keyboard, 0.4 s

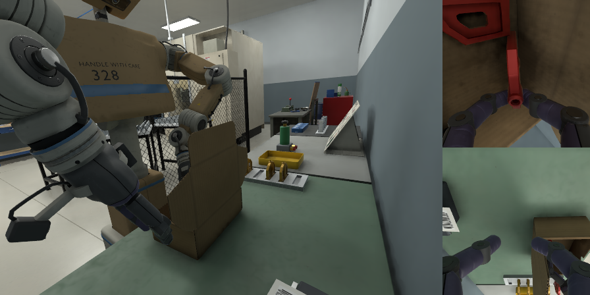R -115 186 254, 26 91 34, -80 0 60, 34, tips 0 -26 146, 0 25 147. L -86 309 482, 22 74 -64, 69 -58 -43, 4, tips 0 10 144, 0 -10 145. Base. Camera 377, -2 26 97, 100 8 0

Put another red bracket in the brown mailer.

L> f3 i1 j1 x4 thumb 0 20 14 index 0 -27 23
